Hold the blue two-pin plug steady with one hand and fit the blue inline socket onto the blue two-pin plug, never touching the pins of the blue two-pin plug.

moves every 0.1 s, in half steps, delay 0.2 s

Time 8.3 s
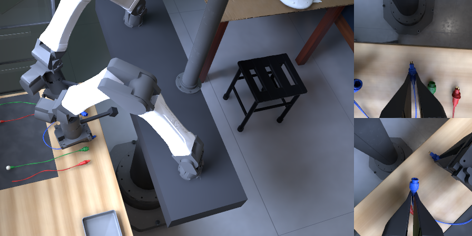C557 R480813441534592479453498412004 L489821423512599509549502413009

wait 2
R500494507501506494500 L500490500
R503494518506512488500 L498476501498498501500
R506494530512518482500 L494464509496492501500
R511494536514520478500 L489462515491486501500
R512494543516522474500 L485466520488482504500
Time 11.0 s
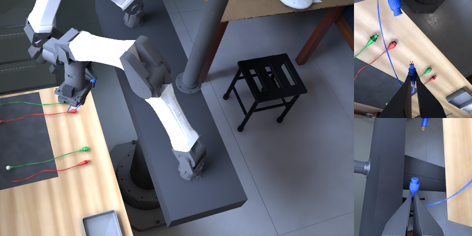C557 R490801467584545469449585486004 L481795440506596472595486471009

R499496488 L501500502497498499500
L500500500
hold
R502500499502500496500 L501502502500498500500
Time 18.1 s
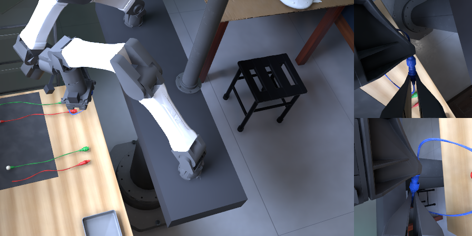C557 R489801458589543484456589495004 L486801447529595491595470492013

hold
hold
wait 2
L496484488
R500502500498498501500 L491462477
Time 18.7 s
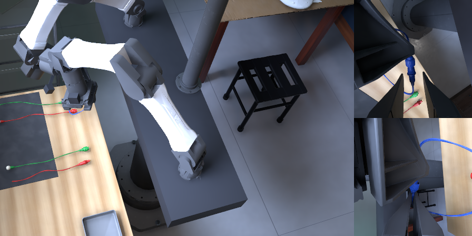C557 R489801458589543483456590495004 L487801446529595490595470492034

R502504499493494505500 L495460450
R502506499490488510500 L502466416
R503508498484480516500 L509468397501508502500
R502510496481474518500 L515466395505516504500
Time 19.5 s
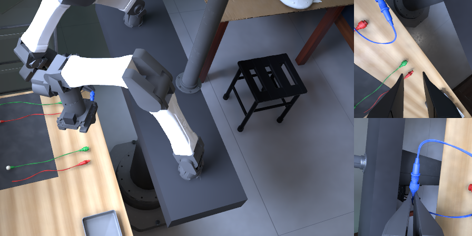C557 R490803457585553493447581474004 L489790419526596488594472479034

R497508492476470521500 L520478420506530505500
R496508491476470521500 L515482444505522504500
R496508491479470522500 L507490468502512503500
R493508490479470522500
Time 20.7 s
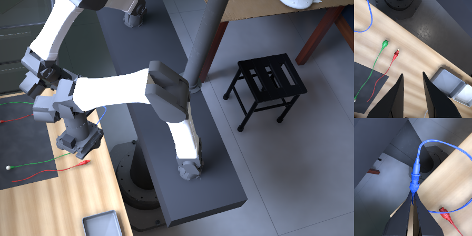C557 R488810453557582511459539418004 L493784399519597488586478454034

R486502480482466520500
R484502480483468521500
R482500478483468521500
R482500478483468521500
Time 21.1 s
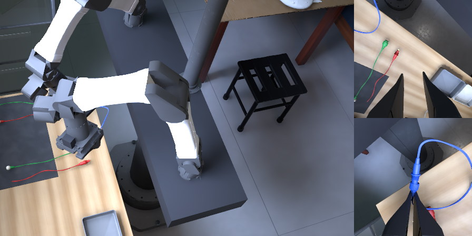C557 R486811451543589512474525407004 L493784399519597488586478454034

R483500475483466521500
R482498474483466521500
R481496472483468521500
R480492470484468523500
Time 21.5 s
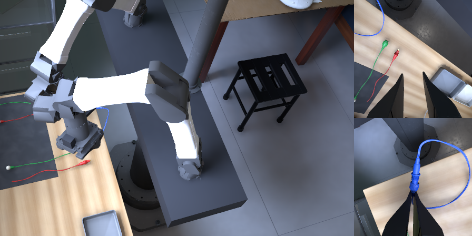C557 R483812447528595511493513401004 L493784399519597488586478454034

R478490469486468522500
R479490466486468522500
R479488466486468522500
R480492468487468524500
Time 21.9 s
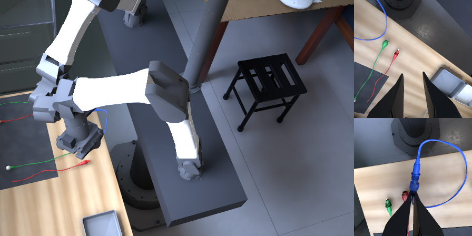C557 R480812442513599507514505401004 L493784399519597488586478454034

R483504468488470521500
R484520470489474520500
R489534481492484513500
R495546493
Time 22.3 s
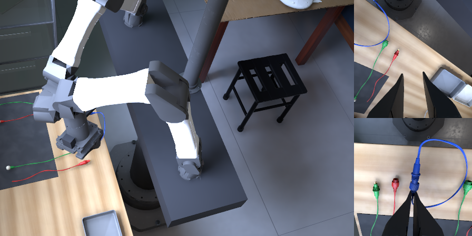C557 R477813437498600500533501406004 L493784399519597488586478454034

R501548504
R503540505
hold
R499510503
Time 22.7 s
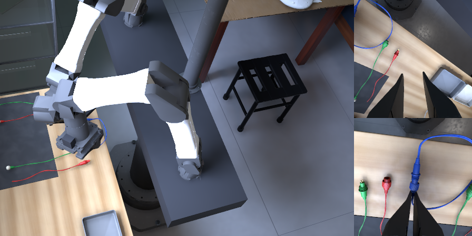C557 R475820435494600497537499407004 L493784399519597488586478454034

hold
hold
R501510502500498500516
hold
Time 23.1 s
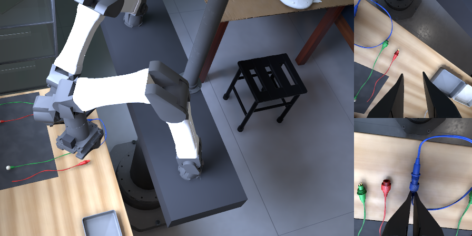C557 R475821435494600497537499407004 L493784399519597488586478454034

hold
hold
R499508503
R501506502
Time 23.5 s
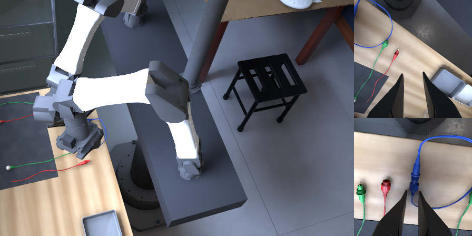C557 R475821435494600497538499407020 L493784399519597488586478454034

R503498501
R499488503
R501464502
R499430498
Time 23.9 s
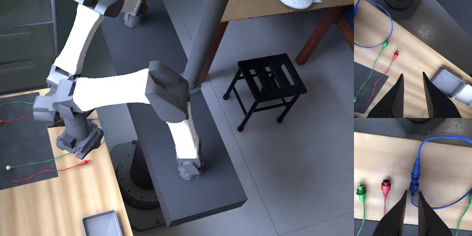C557 R476821435494600497538499407020 L493784399519597488586478454034

R498406494
R495398493
R502410496
R500432500
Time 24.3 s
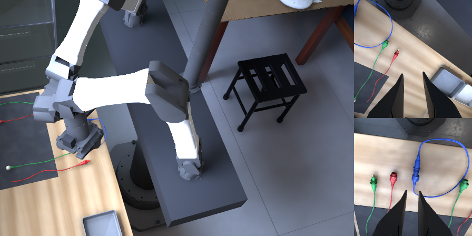C557 R476808436495600498538500407020 L493784399519597488586478454034

R501456502
R502476499
R499486498
hold
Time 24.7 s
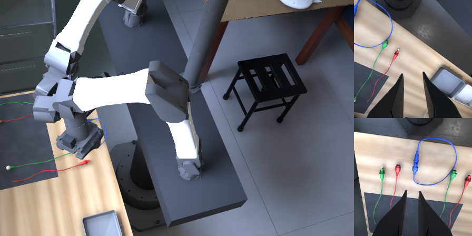C557 R476798436495600498538500408020 L493784399519597488586478454034

hold
hold
R501490497
hold
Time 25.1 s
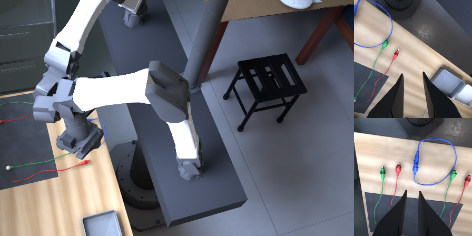C557 R476797436495600498538500408020 L493784399519597488586478454034

hold
hold
hold
hold
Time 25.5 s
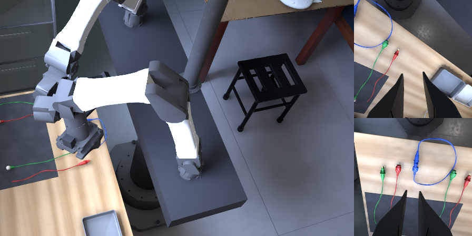C557 R476797436495600498538500408020 L493784399519597488586478454034

done
